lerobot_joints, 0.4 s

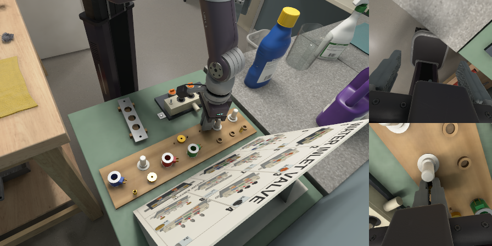R joints 16 55 30 66 0 29 -58, 495 -313 24, 0 0 -100, 67 -75 0, 8. L joints -22 29 14 107 0 30 22, 411 49 186, 0 0 -100, 0 -100 0, 94. Torso joints 835. Base. Camera 580 -714 536, -22 57 -79, 87 49 11
{"right_j1.pos": 15.9, "right_j2.pos": 54.6, "right_j3.pos": 30.4, "right_j4.pos": 66.1, "right_j5.pos": 0.0, "right_j6.pos": 29.0, "right_j7.pos": -57.7, "right_grip.pos": 9, "left_j1.pos": -21.8, "left_j2.pos": 29.0, "left_j3.pos": 14.5, "left_j4.pos": 106.8, "left_j5.pos": -0.1, "left_j6.pos": 29.7, "left_j7.pos": 21.8, "left_grip.pos": 100, "t1.pos": 834.5, "forward.pos": 0.0, "left.pos": 0.0, "turn_left.pos": 0.0}

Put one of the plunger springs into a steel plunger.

{"right_j1.pos": 15.8, "right_j2.pos": 49.0, "right_j3.pos": 30.7, "right_j4.pos": 69.9, "right_j5.pos": 0.0, "right_j6.pos": 30.6, "right_j7.pos": -57.6, "right_grip.pos": 0, "left_j1.pos": -21.8, "left_j2.pos": 28.9, "left_j3.pos": 14.5, "left_j4.pos": 107.0, "left_j5.pos": -0.1, "left_j6.pos": 29.6, "left_j7.pos": 21.8, "left_grip.pos": 100, "t1.pos": 834.6, "forward.pos": 0.0, "left.pos": 0.0, "turn_left.pos": 0.0}
